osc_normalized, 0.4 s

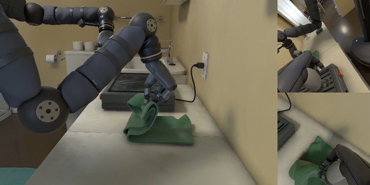R 498 -329 93, -17 30 -94, 64 -69 -34, 3, tips 11 26 125, 18 43 123, 6 45 63, -10 43 56, -22 42 51. L 530 -22 162, 3 -8 -100, 64 76 -4, 11, tips 15 -28 124, 15 -66 126, 6 -43 74, -10 -41 66, -21 -39 59. Camera 52 -752 314, 64 71 -29, 74 -67 1

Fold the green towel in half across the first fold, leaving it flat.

[0.160, -0.185, -0.215, 0.225, 0.194, 0.021, 1.00, 0.000, 0.000, 0.000, 0.000, 0.000, 0.000, 0.000, 0.000, 0.000, 0.000, 0.000, 0.000, 0.000, 0.000, 0.000, 0.000, 0.000, 0.000, 0.000, 0.000, 0.000, 0.76, 0.000, 0.000, 0.000, 0.000, 0.000, 0.000, 0.000, 0.000, 0.000, 0.000, 0.000, 0.000, 0.000, 0.000, 0.000]
